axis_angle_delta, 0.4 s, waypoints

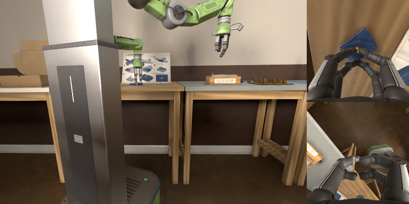R 363 -498 990, 0 0 -100, -99 14 0, 0, tips 1 0 147, 18 11 109, -18 11 109, -18 -11 108. L 446 70 839, 0 0 -100, 84 54 0, 3, tips 19 9 144, 18 -10 144, -18 -5 145, -18 4 145. Base. Camera -546 -490 909, 89 39 -21, 40 -92 -1

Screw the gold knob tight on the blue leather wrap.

right position: 0.1 0.0 0.0; thumb: 0.0 0.0 0.0; index: 0.0 0.0 0.0; middle: 0.0 0.0 0.0; ring: 0.0 -0.1 0.0
left position: -0.9 -0.2 -0.6; rotation: 0.01 0.01 -1.00 27.8; gripper: 0.0; thumb: -0.1 -1.9 -1.0; index: 0.0 2.9 -1.8; middle: 0.0 3.2 -2.1; ring: 0.0 -3.2 -2.2
base: 0.0 0.0 0.0
